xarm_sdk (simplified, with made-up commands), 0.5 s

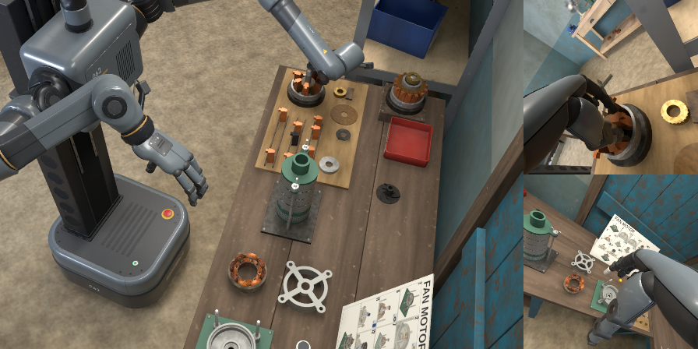R 479 -289 1184, 0 0 -100, 100 0 0, 96, tips 17 -13 122, 29 106 123, 6 107 125, -18 107 121. L 563 434 891, -18 -4 -98, 66 -75 -9, 14, tips 18 -25 123, 25 -67 124, 6 -43 71, -13 -40 63. Base. Camera 880 -875 2143, -21 56 -80, 91 41 5
right.set_servo_cartesian([478.8, -288.6, 1184.1, -179.9, 0.0, 90.0])
right.set_gripper_position(850)
right.move_thumb(16.8, -12.7, 121.9)
right.move_index(29.1, 105.9, 123.5)
right.move_middle(5.6, 107.0, 124.6)
right.move_ring(-18.0, 106.8, 121.1)
left.set_servo_cartesian([563.3, 433.5, 891.5, -174.8, 9.6, 42.2])
left.set_gripper_position(122)
left.move_thumb(17.5, -24.7, 123.4)
left.move_index(25.3, -66.6, 124.4)
left.move_middle(5.6, -43.4, 71.1)
left.move_ring(-13.1, -39.7, 63.5)
base.move(0.0, 0.0, 0.0)

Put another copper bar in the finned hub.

right.set_servo_cartesian([478.2, -288.4, 1184.5, -180.0, 0.0, 90.0])
left.set_servo_cartesian([561.1, 434.3, 898.7, -174.8, 9.7, 42.3])
left.set_gripper_position(204)
left.move_thumb(15.9, -19.6, 123.2)
left.move_index(26.4, -75.9, 125.2)
left.move_middle(5.6, -44.1, 74.7)
left.move_ring(-13.1, -40.7, 66.5)
base.move(0.1, 0.0, 0.0)
